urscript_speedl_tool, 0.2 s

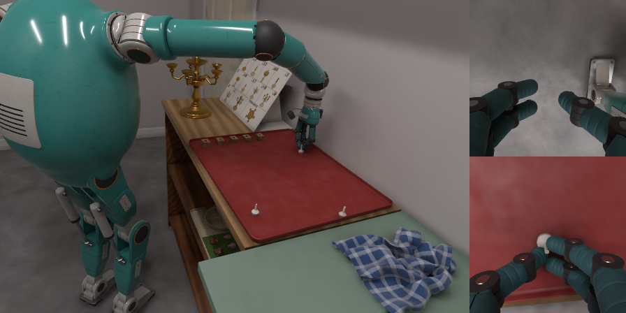R 288 457 973, 1 100 1, -32 -1 95, 0, tips 0 -8 146, 12 7 148, -12 5 147. L -698 886 1194, 0 100 1, 90 0 -43, 20, tips 0 19 146, 12 -18 147, -12 -18 147. Base. Camera 1314, 4 48 88, 100 -8 0

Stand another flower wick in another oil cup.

speedl(in_tool([-0.001, 0.001, -0.066, 0.00, 0.00, 0.00]), a=5) # right
rq_move(255) # right
set_thumb([0.000, 0.014, -0.008]) # right
set_index([0.000, -0.017, -0.009]) # right
set_middle([0.000, -0.014, -0.007]) # right
speedl(in_tool([0.000, 0.000, 0.000, 0.00, 0.00, 0.00]), a=5) # left
rq_move(214) # left
set_thumb([0.000, 0.000, 0.000]) # left
set_index([0.000, 0.000, 0.000]) # left
set_middle([0.000, 0.000, 0.000]) # left
set_base([0.000, 0.000, 0.00])
